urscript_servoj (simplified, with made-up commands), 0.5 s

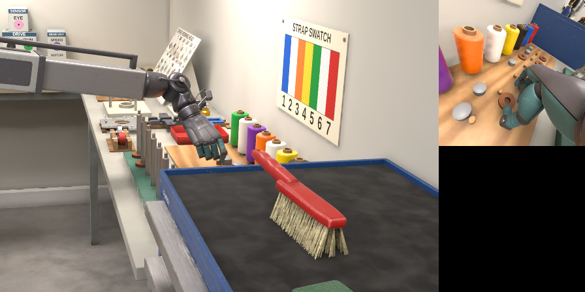R joints -10 81 245 -39 -66 102, 854 39 45, 28 8 -96, 27 -96 0, 29, tips 15 15 108, 16 81 107, 6 36 87, -9 31 78, -18 32 70. Torso joints 607. Base. Camera 404 -1589 589, 26 92 -28, 96 -26 4
servoj([-0.1765, 1.4118, 0.245, -0.6788, -1.1548, 1.7783])
rq_move(176)
set_thumb([0.015, 0.015, 0.108])
set_index([0.016, 0.081, 0.107])
set_middle([0.006, 0.036, 0.087])
set_ring([-0.009, 0.031, 0.078])
set_little([-0.018, 0.032, 0.070])
set_torso([0.607])
set_base([0.000, 0.000, 0.0000])

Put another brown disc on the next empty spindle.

servoj([-0.1770, 1.3948, 0.247, -0.6866, -1.1439, 1.7930])
rq_move(177)
set_thumb([0.016, 0.014, 0.108])
set_middle([0.006, 0.036, 0.086])
set_little([-0.018, 0.033, 0.071])
